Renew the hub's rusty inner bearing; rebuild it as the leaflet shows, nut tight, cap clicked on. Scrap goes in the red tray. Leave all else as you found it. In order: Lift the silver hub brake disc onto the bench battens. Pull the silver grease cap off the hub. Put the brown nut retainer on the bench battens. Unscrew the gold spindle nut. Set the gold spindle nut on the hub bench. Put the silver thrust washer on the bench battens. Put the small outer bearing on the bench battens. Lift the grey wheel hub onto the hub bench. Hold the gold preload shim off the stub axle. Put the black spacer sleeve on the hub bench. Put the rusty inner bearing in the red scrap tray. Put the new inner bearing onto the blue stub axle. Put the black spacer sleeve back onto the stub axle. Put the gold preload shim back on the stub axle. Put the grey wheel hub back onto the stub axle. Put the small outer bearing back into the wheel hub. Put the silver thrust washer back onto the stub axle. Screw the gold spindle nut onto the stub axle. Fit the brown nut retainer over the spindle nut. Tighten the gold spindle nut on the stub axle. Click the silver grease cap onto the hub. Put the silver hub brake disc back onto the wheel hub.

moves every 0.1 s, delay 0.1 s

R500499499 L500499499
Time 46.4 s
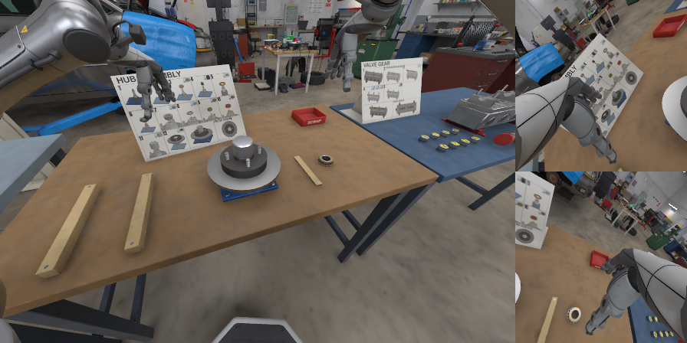C542 R553531376500600500503500600104t509490633i525612635m507613635r489613631e617516305 L432545368500600500497500400104t509510633i525388635m506387635r489387631e367536297

B501497505
B502488518
B504476535
B507466550
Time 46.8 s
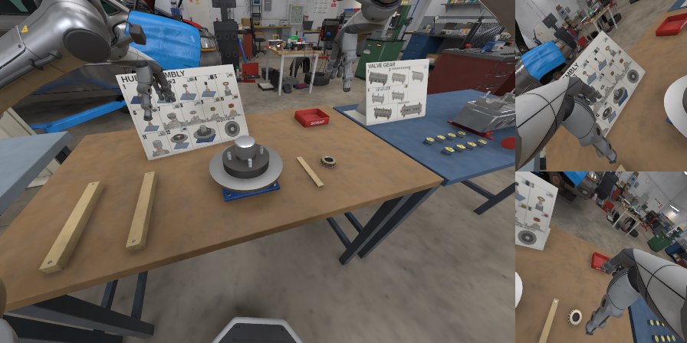C542 R553531376500600500503500600104t509490633i525612635m507613635r489613631e618516303 L433545368500600500497500400104t509510633i525388635m506387635r489387631e368536299

B509459561
B510455567
R500500499 B510455568
B510459563
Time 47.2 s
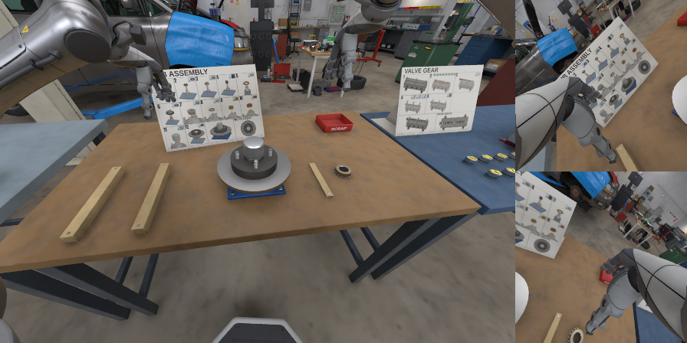C542 R553531376500600500503500600104t509490633i525612635m507613635r489613631e617517305 L432545368500600500497500400104t509510633i525388635m506387635r489387631e367536297

B508466553
B505475538
B502486521
hold
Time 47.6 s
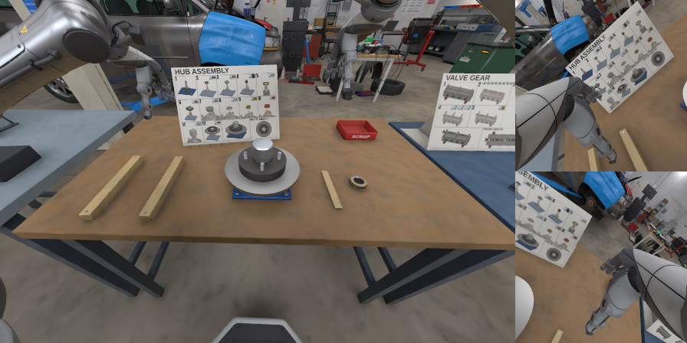C542 R553531376500600500503500600104t509490633i525612635m507613635r489613631e616516304 L432545368500600500497500400104t509510633i525388635m506387635r489387631e366536297

hold
hold
hold
hold
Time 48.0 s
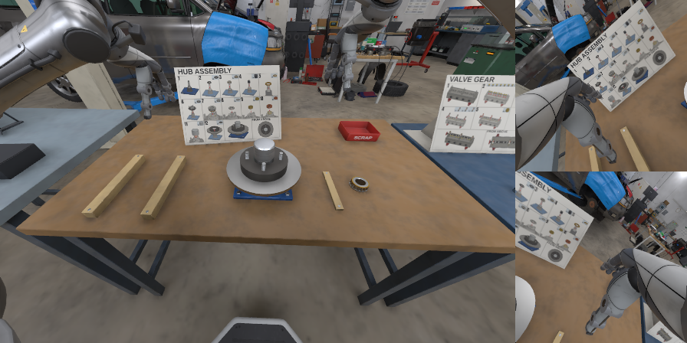C542 R553531376500600500503500600104t509490633i525612635m507613635r489613631e617516305 L432545368500600500497500400104t509510633i525388635m506387635r489387631e367536297

hold
hold
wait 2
Lr499511501
Lr499545493
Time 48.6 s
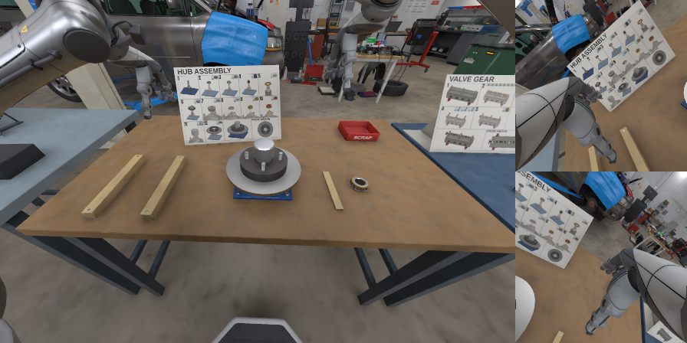C542 R553531376500600500503500600104t509490633i525612635m507613635r489613631e617516305 L432545368500600500497500400104t509510633i525388635m506387635r489387631e367536297

Li501500500r500563468
Lr501554444
Lr502525450
hold
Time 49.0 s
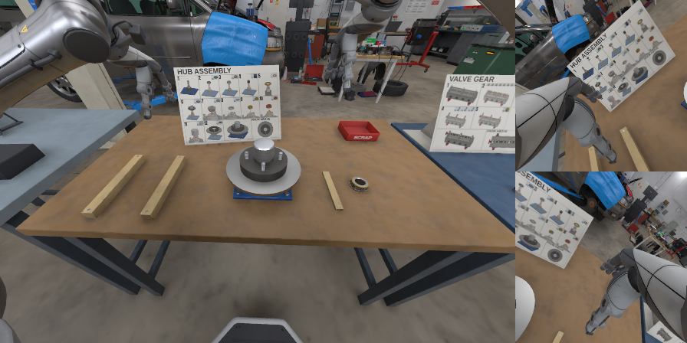C542 R553531376500600500503500600104t509490633i525612635m507613635r489613631e617516305 L432545368500600500497500400104t509510633i525388635m506387635r487444612e367536297

Lr500500492
Lr500500497
hold
Rr499489501
Rr499455493
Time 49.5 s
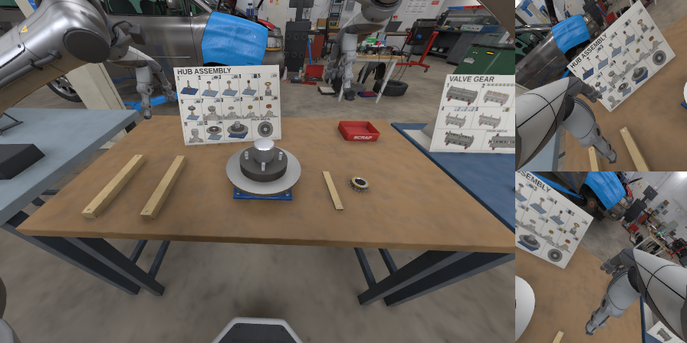C542 R553531376500600500503500600104t509490633i525612635m507613635r489613631e617516305 L432545368500600500497500400104t509510633i526388635m506387635r489457572e367536297

Ri501500500r500437468
Rr501446443
Rr502475450
hold
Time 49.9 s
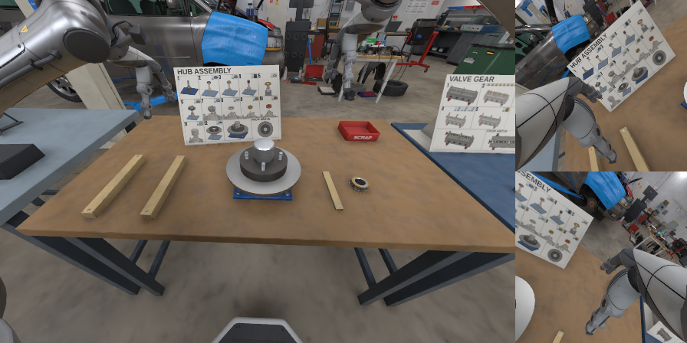C542 R553531376500600500503500600104t509490633i526612635m507613635r488548600e617516305 L432545368500600500497500400104t509510633i526388635m506387635r489457571e367536297

Rr500500492
Rt500502501i500499500r500500497 Lt500498501i500501500
R501502497499504502500t501506501i500496501m500496500 L502501498498497498500t501494501i500504501m500504500
R501508494496509504500t501509501i500493501m500493500 L505504496496491496500t501491501i500507501m500507500
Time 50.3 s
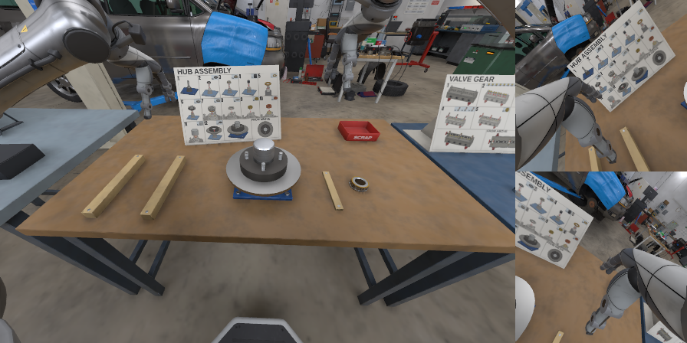C542 R553531376500600500503500600104t509490633i526612635m507613635r489543572e617516305 L432545368500600500497500400104t509510633i526388635m506387635r489457571e367536297

R501514491493515508500t502510500i500491500m500490500 L508508495493484493500t502490500i500510500m500510500
R501518488491520511500t501507500i500489500m500489500 L511511493491479491500t501493500i500511500m500511500
R502521486490524512500i500491499m500489500 L513513492489477489500i500509499m500511500e506494506
R502522486489524512500t501502499i500491500m500489500 L513514491488476489500t501498499i500509500m500511500e504487502
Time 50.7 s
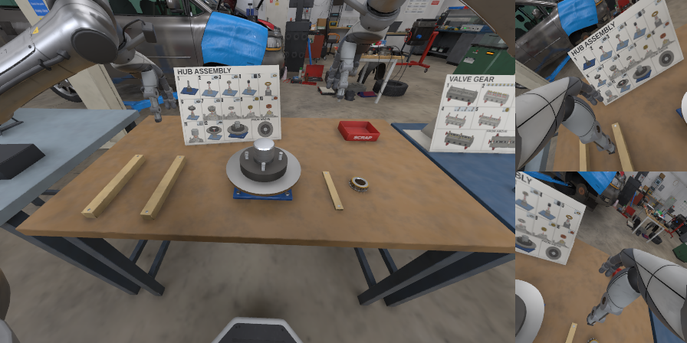C542 R553536373489599492523510597083t511502635i526601636m506602635r489543571e618519305 L436548366511599492517490402083t511498635i526400636m506398635r489457571e369537299

R501522485489524512500t501506500i500490500m500489500 L512513491488475489500t501494500i500510500m500511500e503485500
R501522485489524512500t501509500i500489500m500489500e506505496 L512514491489475488500t501491500i500511500m500511500e503493502
R502523485488525512500t502510500i500489500m500489500e508503494 L512514491489476488500t502490500i500511500m500511500
R502522484488525512500t502510500i500489500m500489500e509511496 L511514490489476488500t502490500i500511500m500511500
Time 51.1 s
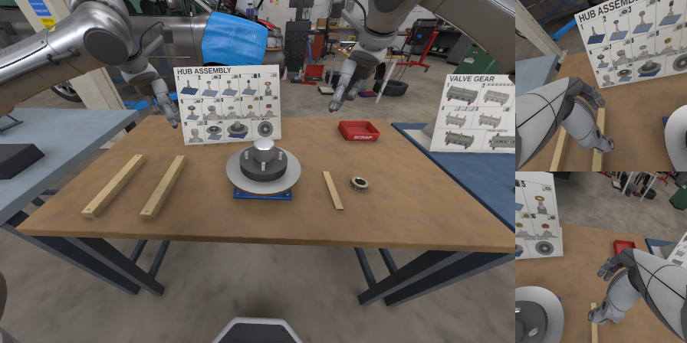C542 R552546366467593485551531580065t511507634i526588636m506588635r489543571e620522304 L442554363532593483547469417065t511493634i526412636m506412635r489457571e370532299

R501523484489524512500t502510500i500495500m500495500e510518497 L512514491488476489500t502490500i500505500m500505500
R501523485489524513500t502510500i500495500m500495500e511518495 L513515490488476489500t502490500i500505500m500504500
R501523484489524513500t500505499i500496499m500496499 L513515490488476489500t500495499i500504499m500504499
R501523483489524512500t502524495i499485497m500486496r500501498 L512515489489475488500t502476495i499515497m500514496r500499497
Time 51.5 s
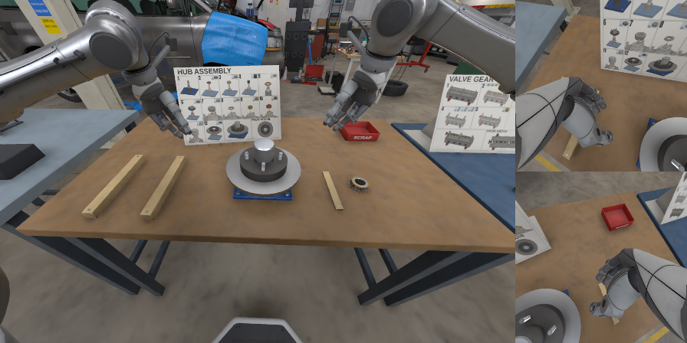C542 R552554361449585486566550556045t513518634i526579636m506579635r489543571e625528301 L447560359551584483563450440045t513482634i526421636m506421635r489457571e371534300

R500524483489524512500t500501500i500499500m501500500r501500500 L513516489489475488500t500499500i500501500m500501500r501500500
R498526483489524513500t499498501m500502501 L515519489488476488500t499502501m500498501r500500501
R494533484489523512500t498492502i500508501m500507502r500500501 L520526489488477489500t498508502i500492501m500493502
R487543486490522511500 L525535489489478490500
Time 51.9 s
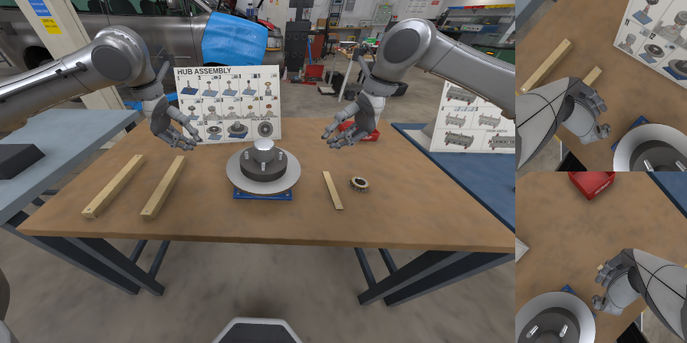C542 R551565354429570497569571517030t515527633i526573635m507574635r490543571e632535297 L454568355571570493568429479030t515473633i525427635m506426635r489457571e369537300

R482543490493516508500i500501500 L525537492493484493500i500499500
R481536495496507504500 L522533495497492496500
R486523498 L515523497
R493510498
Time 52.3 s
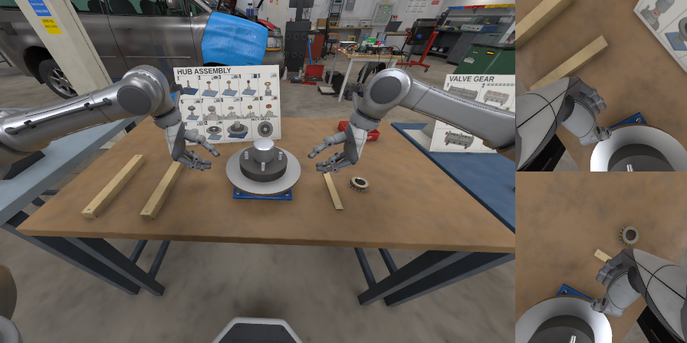C542 R545580351422562508562579495035t514525634i525577635m507576635r489544571e633545296 L464580353578562503562422502035t514475634i525423635m506424635r489457572e370545302

hold
hold
hold
L500500500
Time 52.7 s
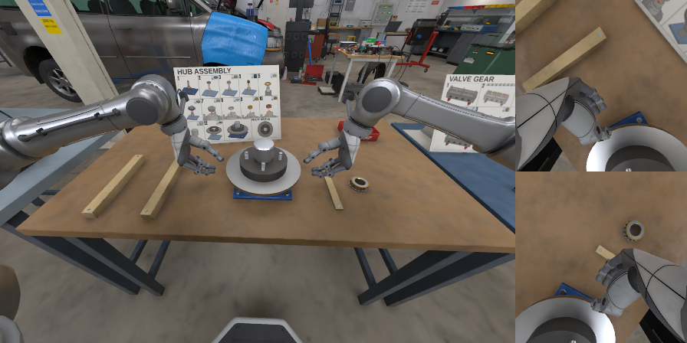C542 R542585350422562507561579494035t514525634i525577635m507577635r489544571e633546297 L466585352579562504561421503035t514475634i525424635m506423635r489456572e371547302

hold
hold
hold
L500498498
R500498499
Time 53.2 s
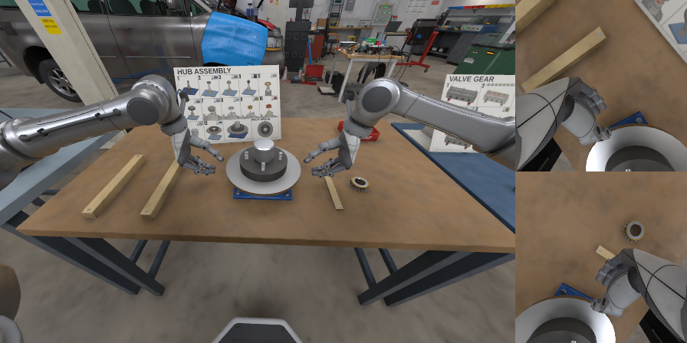C542 R543585350422562507562579494035t514525634i525577635m507577635r489544571e633546297 L466585352579562504562421502035t514475634i525424635m506423635r489456572e371547303

hold
hold
R498500499 L501499499
R489502499 L511501498
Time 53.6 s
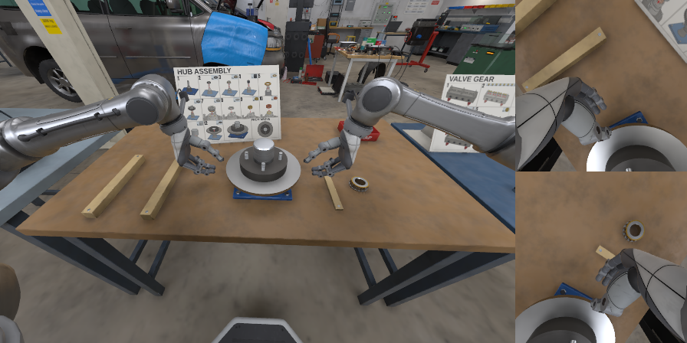C542 R543584350422562507562579494035t514525634i525577635m507577635r489544571e633546297 L467584352579562504562421502035t514475634i525424635m506423635r489456572e371547302

R479503499 L521503497
R473502499 L526503498e517500517
R475500499 L525501499e515476513
R484499499 L515499498500500500500e509469506
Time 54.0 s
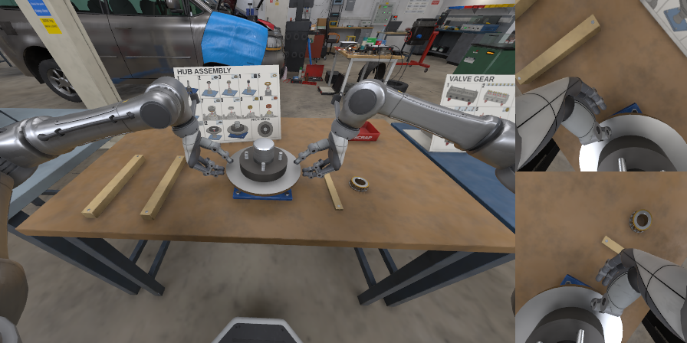C542 R534586350422562507562579494035t514525634i525576635m507577635r489544571e628547301 L475586352579562503562421502035t514475634i525424635m506423635r489456572e375548307

L505497498
hold
hold
Rt500502500i500499500m500499500 Lt500498500i500501500m500501500
Rt501505500i500496500m500495500 Lt501495500i500504500m500504500
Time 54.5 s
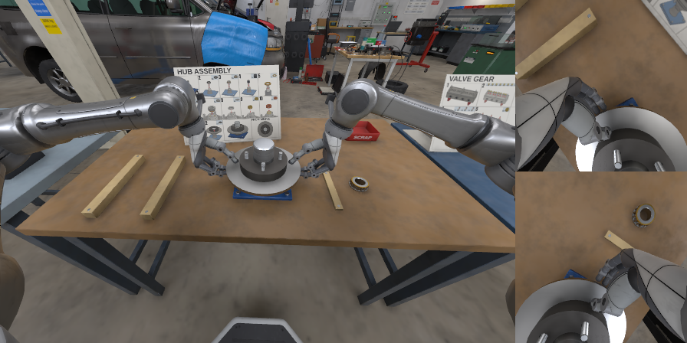C542 R531585350422562507562579494035t514525634i525576635m507577635r489544571e626548304 L478585352579562503562421503035t514475634i525424635m506423635r489456572e377539308

Ri500496500
Rt501504500i500496500m500495500 Lt501496500i500504500m500504500
Rt501503500i500496500m500495500 Lt501497500i500504500m500504500
Rt501503500i500496500m500495500 Lt501497500i500504500m500504500
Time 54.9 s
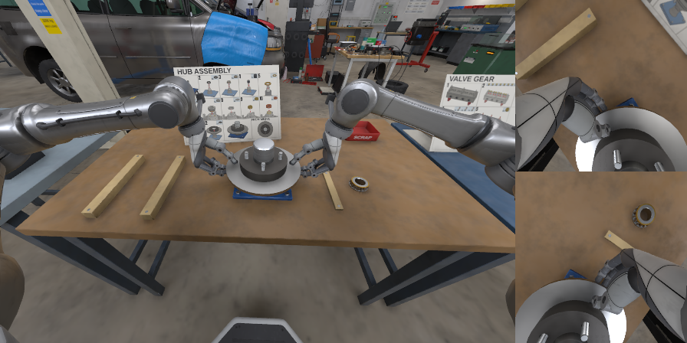C542 R531585350422562507562579494025t515530634i525572635m507571635r489544571e626548304 L478585352579562503562421503026t515470634i525428635m506428635r489456572e377539308

Rt500503500i500496500m500495500 Lt500497500i500504500m500504500
Rt501503500i500496500m500495500 Lt501497500i500504500m500504500
Rt501503500i500496500m500495500 Lt501497500i500504500m500504500
Rt501504500i500496500m500499500 Lt501497500i500504500m500505500
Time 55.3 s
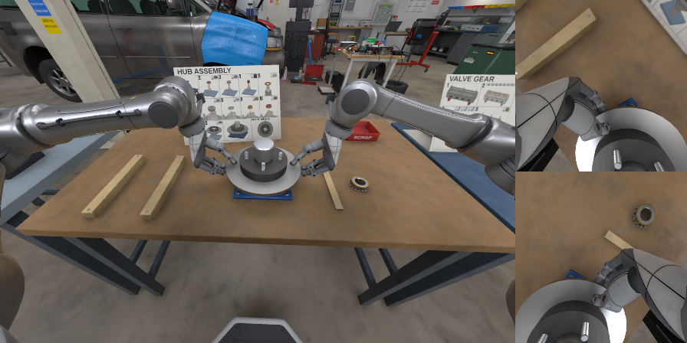C542 R531585350422562507562579494017t516533634i526568635m507566635r489544571e626548304 L478585352579562503562421503018t516467634i525433635m506432635r489456572e377539308

Ri500495500m500501499 Lt501497500i500505500m500505500
Rt500499500i500499500m500498499 Lt500499500i500499500m501500500
Rt502520493i498490496m499487495r500500499 Lt502479493i498510496m500509495r500500498
Rt505541479i496479490m499477488r500500497 L500499499t505459479i496521491m499520489r500500497
Rt508552465i495472485m498471482 Lt508448465i495529485m498528483r500500497
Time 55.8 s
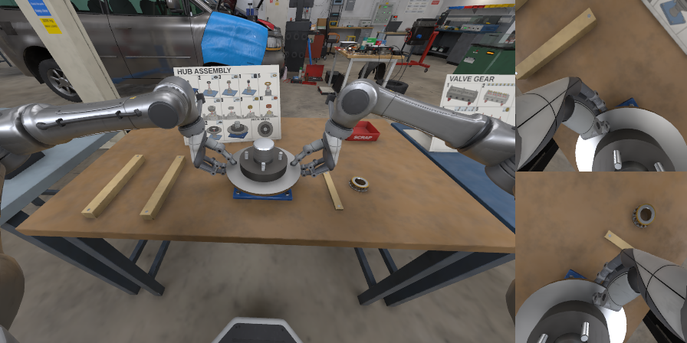C542 R531586350422562507562579494011t516537634i526564635m507564635r489544571e626548304 L478585352579562503562421503011t516463634i526435635m507435635r489456571e377539308

Rt508550466r500500497 Lt508451466r500500497
Rt507548467i495472485m501471482r500500497 Lt508451467i495530485m495528483r500500497
Rt507547469i495471485r500500497 Lt507453468m497529482r500500497
Rt506546469r500500497 Lt507453468i495531484r500499497
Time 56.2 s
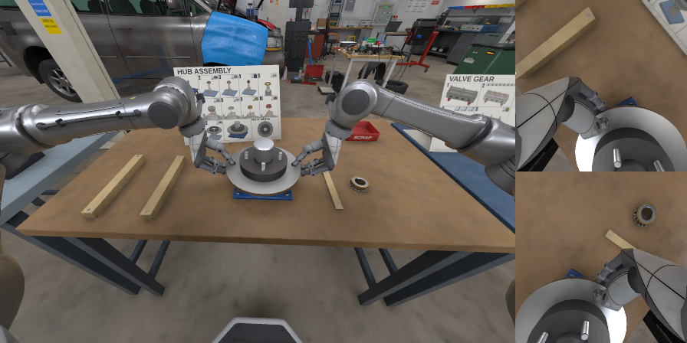C542 R531585350421561507561579494006t517542632i525564635m506563635r489544567e626548304 L478585352579561503561421502006t517458632i525436635m507436635r489456567e377540308

R501498499t506546469r500501497 L499498499t507453468m497529481r500499497
R498489499t506546469m498471481r500501497 L502490499t507453468r500499497e505484502
R495479499t506546469r500501497 L505479499t507453468r500499497e507473502
R495468499t505543471i494469483m498468479 L505467499t506455470m497531480e508473502
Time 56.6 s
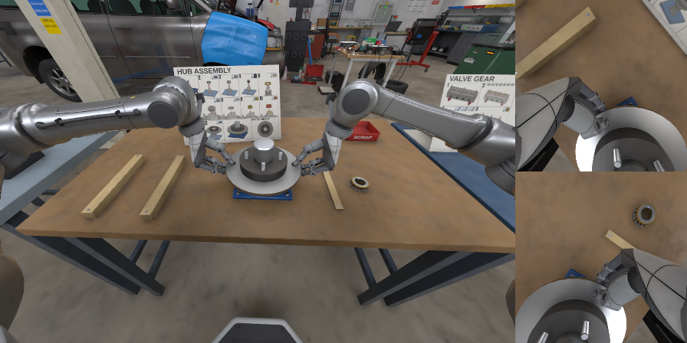C542 R531585350421561507561579494005t518544631i526565635m506564636r489545563e626547304 L478585351579561503561421503005t518457632i525435635m507436636r489455563e377538308

R496461497t506542470i494469484m497468480r500501498 L503461498t507456469i495532484m497531481r500499498e507476501
R497460497t506541471m497468480 L503460497t507457470r500499498e507482502
R497461498t506541471r500502499 L503462498t506458470r500499499e508482502
R497462499t506540471i493467484 L502462499t506458470i495534483e508484502
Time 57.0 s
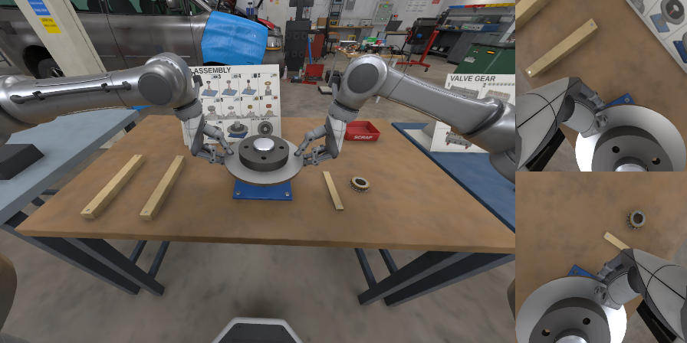C542 R530573350422562507561579494003t518548630i527568636m507567637r489546561e624541305 L479573351579561503561421503004t518453630i525432636m508433637r489454561e378528307

R495461498t506540471 L500462499t506459470m497532480
R487459497t506540472 L492459498t506459470
R476458496501500500500t506540472 L481458497t506459470
R458469495t506540471i493467484 L462469496t506459470
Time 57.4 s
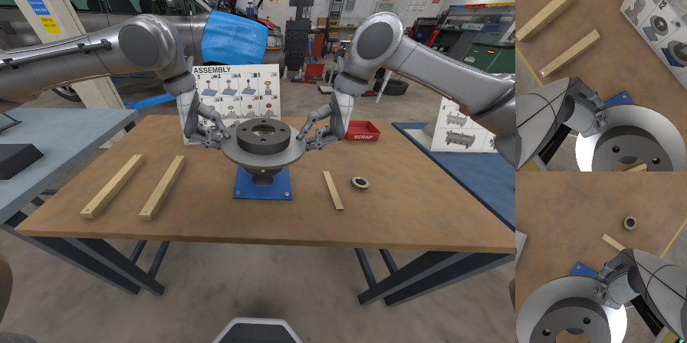C542 R529559350422562507561579493003t519548630i527568636m507567637r489547560e620534306 L477559351579561503561421503004t518452630i525432636m507433637r489454560e379522305

R442483495t506540471e456486528 L447483496t506459470
R433492496t506540471e450488529 L438492497t506459470
R433493496t506540471 L437494497t506459470
R435494494t506540471 L439494495t506459470
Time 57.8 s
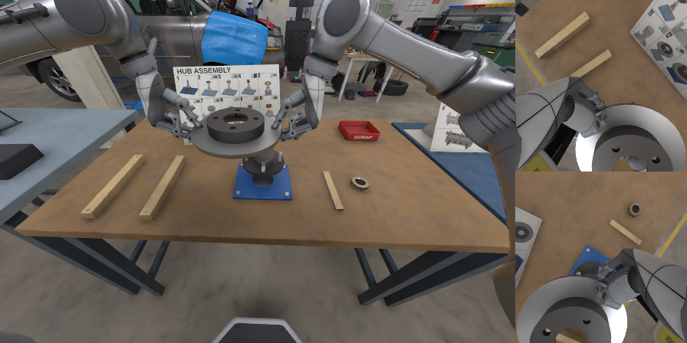C542 R509553349422562507561579494003t519548630i527568636m507567637r489547560e605528316 L457553350579561503561421503003t518452630i525432636m507433637r489454560e369520292

R436494493t506540471 L440494495t506459470
R436493493t506540471 L441493495t506459470
R436494494t506540471 L440494495t506459470
R436494495t506540471 L440494496t506459470
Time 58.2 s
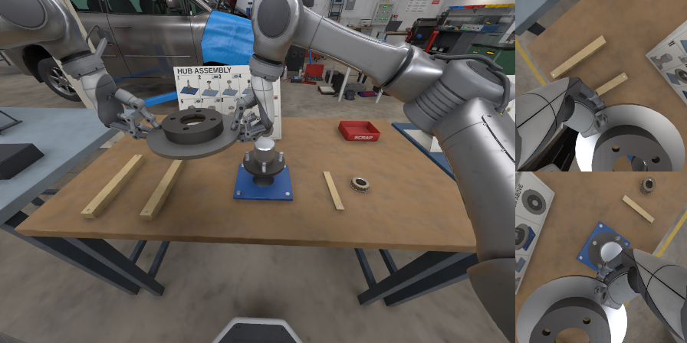C542 R483553348422562507562578494003t519548630i527568636m507567637r489547560e583525325 L431553349579561503561421503003t519452630i525432636m507433637r489454560e359521276

R437495495t506540471 L441495496t506459470
R438499494t506540471 L442499496t506459470
R440505494t506540471 L444505495t506459470
R446516494t506540471 L450516496t506459470
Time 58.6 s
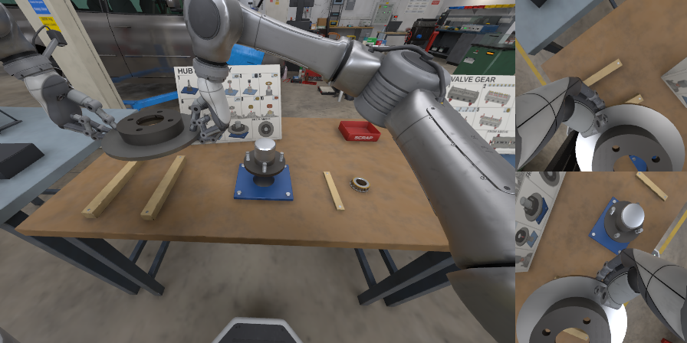C542 R457554347422562507562578494003t519548630i527568636m507567637r489547560e559523327 L406554348579561503561420503003t519452630i525432636m507433637r489454560e355521263

R454526495t506540471 L458526497t506459470
R465536496t506540471 L469536497t506460470
R476541496t506540471 L479542497t506460470
R486545496t506540471 L490545497t506460470
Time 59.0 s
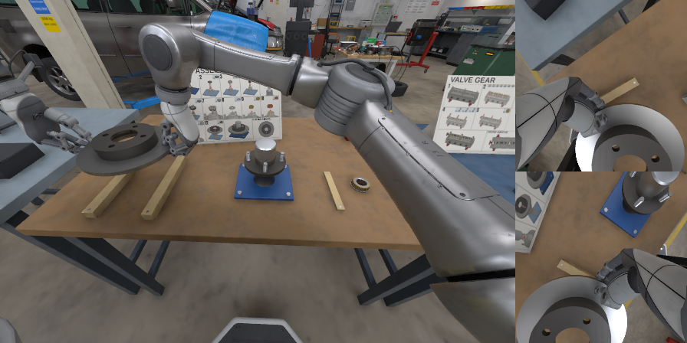C542 R439564347422562507562578494003t519548630i527568636m507567637r489547560e542528327 L388564348580561503560420503003t519451630i525432636m507433637r489454560e353523257

R494544496t506540471 L497544497t506460471
R500535496t506540471 L501538498t506460471
R502526497t506540471 L501529498t506460471
R504519497t506540471 L500520498t506460471e500505507
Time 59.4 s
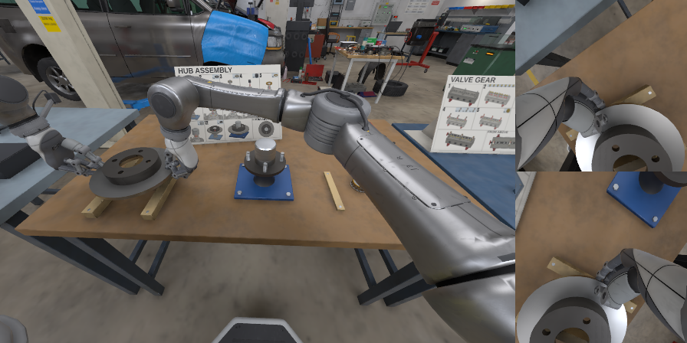C542 R434586346422562508561579494003t519548630i527568636m507567637r489547560e540539328 L383587347580560503560420503003t519451630i525431636m507433637r489454560e352526255

R505514497t506540471 L497512498t506460471e501502507
R505505497t506540471 L497502499t506460470
R504501498t506540471 Lt506459470i495533484
Rt506541471i494469485 L498501499t506458470m498531481
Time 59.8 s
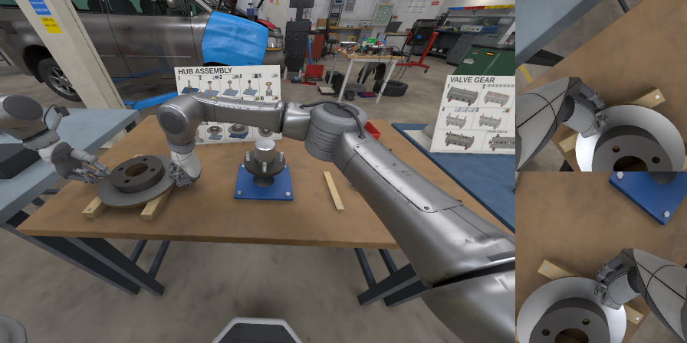C542 R434593346421560508560580494003t518547630i527567636m507566637r489547560e540544329 L382593348580560503560420502003t518452630i525433636m507434637r489454560e352527257

Rt506541471 Lt507458470m498530481
R502503498t504532481i495476490m498476487 L499503499t504466480i496525490m498523487
R503503498t501512495i500491498m499491497 Lt501487495i499509498m500509497
Rt500499500i501500500m500501500 L498503499t500500499i500499500m499500500
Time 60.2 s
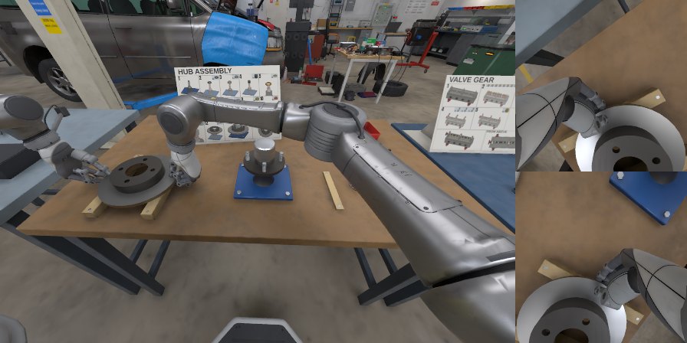C542 R433593347421560508560580495003t518547630i525567636m507566637r489547560e540544329 L381593348580560504560420502004t518454630i526433636m508434637r489454560e351527257

R504503498i502501500 Lt500500499m497499500
Rt500501499i501501499m500502499 L499502499t500499499i500499499m499499499
R503502498i501502500 L499501498i500498500m499498500
R504501498t500502499i501504500m500503500 L498500498t500498499i500496500m499496500
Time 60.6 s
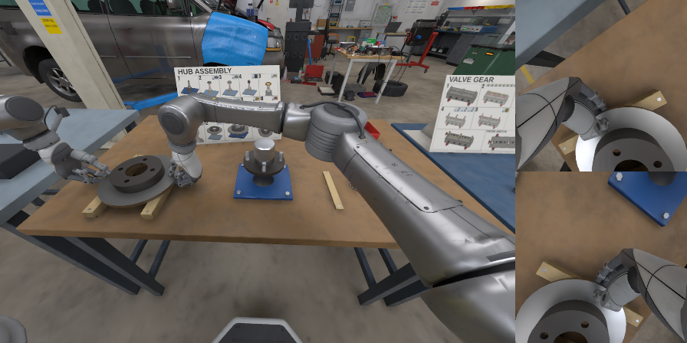C542 R434594347421561508561579494010t517541632i526568636m507567637r489547560e540544329 L380594348579561504561421502010t517459631i526432636m508433637r489454560e351527258

R510499498t499496500i500506500m500506500r500498503 L492499499t499504500i500494500m499494499r500501503
R518497498t498489501i499508499m500508499r500497507 L484497500t498511502i500492500m500493499r500501506
R527490499t497482502i499509500m500509499r500497507 L476489500t497518502i500491500m500492499
R530481499i499508500m500507499r500499506 L473479500t497517502i500490500m500491500r500501506
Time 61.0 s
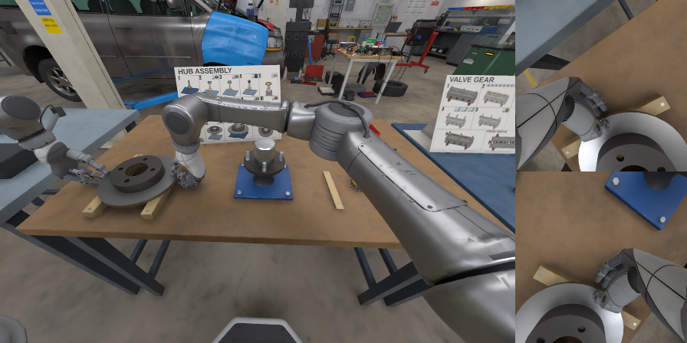C542 R438594346422562508561579494021t516536632i526574635m507573636r489545563e544543330 L377594348579561503561421503021t516464632i526426636m507428636r489455563e352527257

R523466498t499492501i500503500r500500504 L480465499t498513501i500490500m500490500r500501505
R514453498r500500503 L490452499t498510500i500490499m500489499r500502504
R509442499500499499500i500499500 L501442499501503501500t498510500i500490500m500489500
R511439499500498497500r500500501 L512439500503506501500t499508500i500493500m500492500r500501501
